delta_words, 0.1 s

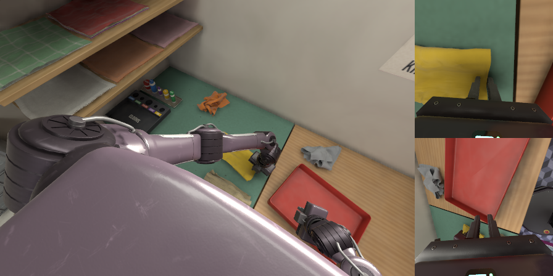R 343 673 74, 18 91 39, -37 42 -83, 17. L 247 820 293, -3 100 3, 71 4 -71, 16. Base. Head 35 59. Camera 834, 0 86 51, 100 0 0

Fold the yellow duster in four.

R right 0 L down 2 near 2 tipright 1 close 3 B500500500
